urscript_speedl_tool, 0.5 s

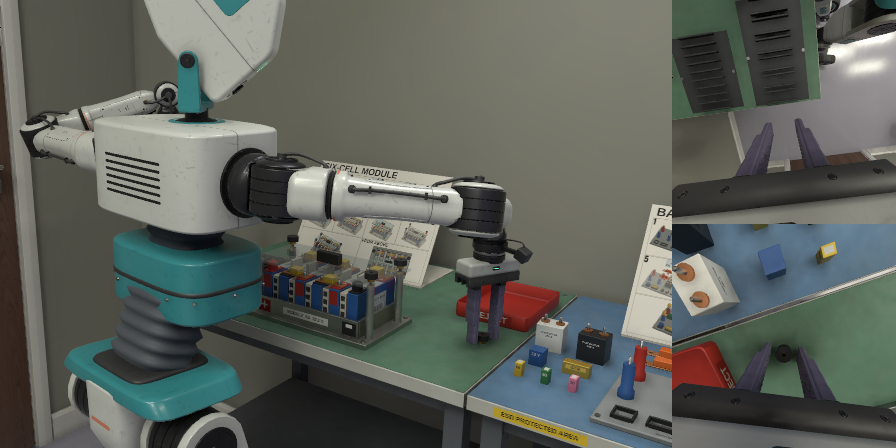R 317 562 1347, 0 100 0, -88 0 -47, 44. L -409 372 1732, 0 100 0, -57 0 -82, 38. Base. Camera 1399, 1 24 97, 100 -3 0

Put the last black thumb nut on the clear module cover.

speedl(in_tool([-0.001, 0.000, 0.002, 0.00, 0.00, 0.00]), a=5) # right
rq_move(248) # right
speedl(in_tool([0.000, 0.000, 0.000, 0.00, 0.00, 0.00]), a=5) # left
rq_move(180) # left
set_base([0.000, 0.000, 0.000])
